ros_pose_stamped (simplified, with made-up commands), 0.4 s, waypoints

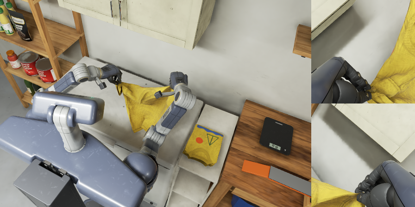R 551 -133 376, 42 24 -88, 76 43 48, 0, tips 13 42 124, 22 50 126, 2 49 125, -13 47 121, -27 49 109. L 505 145 299, 31 -12 -94, -88 34 -34, 0, tips 15 -37 126, 21 -52 126, 5 -52 125, -13 -47 122, -28 -49 109. Base. Camera -224 -374 1211, 59 24 -77, 44 -90 5
right_pose: {position: {x: 0.5511, y: -0.1331, z: 0.3761}, orientation: {x: 0.488, y: 0.836, z: 0.215, w: 0.125}}
right_gripper: {position: 0.0000}
right_thumb: {thumb_x: 0.0131, thumb_y: 0.0423, thumb_z: 0.1244}
right_index: {index_x: 0.0220, index_y: 0.0505, index_z: 0.1257}
right_middle: {middle_x: 0.0018, middle_y: 0.0489, middle_z: 0.1254}
right_ring: {ring_x: -0.0128, ring_y: 0.0469, ring_z: 0.1211}
right_little: {little_x: -0.0272, little_y: 0.0488, little_z: 0.1088}
left_pose: {position: {x: 0.5049, y: 0.1455, z: 0.2987}, orientation: {x: -0.557, y: 0.813, z: -0.141, w: 0.095}}
left_gripper: {position: 0.0000}
left_thumb: {thumb_x: 0.0152, thumb_y: -0.0374, thumb_z: 0.1256}
left_index: {index_x: 0.0211, index_y: -0.0515, index_z: 0.1260}
left_middle: {middle_x: 0.0048, middle_y: -0.0522, middle_z: 0.1252}
left_ring: {ring_x: -0.0126, ring_y: -0.0470, ring_z: 0.1217}
left_little: {little_x: -0.0276, little_y: -0.0486, little_z: 0.1091}
base: {forward: 0.0000, left: 0.0000, turn_left: 0.000}

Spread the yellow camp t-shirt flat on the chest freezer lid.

right_pose: {position: {x: 0.5198, y: -0.1374, z: 0.4161}, orientation: {x: 0.488, y: 0.836, z: 0.216, w: 0.125}}
right_thumb: {thumb_x: 0.0191, thumb_y: 0.0743, thumb_z: 0.1081}
right_index: {index_x: 0.0187, index_y: 0.0303, index_z: 0.1160}
right_middle: {middle_x: 0.0047, middle_y: 0.0392, middle_z: 0.1203}
right_ring: {ring_x: -0.0128, ring_y: 0.0476, ring_z: 0.1220}
right_little: {little_x: -0.0270, little_y: 0.0487, little_z: 0.1087}
left_pose: {position: {x: 0.5005, y: 0.1544, z: 0.3587}, orientation: {x: -0.550, y: 0.808, z: -0.176, w: 0.115}}
left_thumb: {thumb_x: 0.0192, thumb_y: -0.0731, thumb_z: 0.1088}
left_index: {index_x: 0.0188, index_y: -0.0314, index_z: 0.1170}
left_middle: {middle_x: 0.0049, middle_y: -0.0441, middle_z: 0.1213}
left_ring: {ring_x: -0.0125, ring_y: -0.0476, ring_z: 0.1217}
left_little: {little_x: -0.0275, little_y: -0.0493, little_z: 0.1090}
base: {forward: 0.0002, left: 0.0000, turn_left: 0.000}
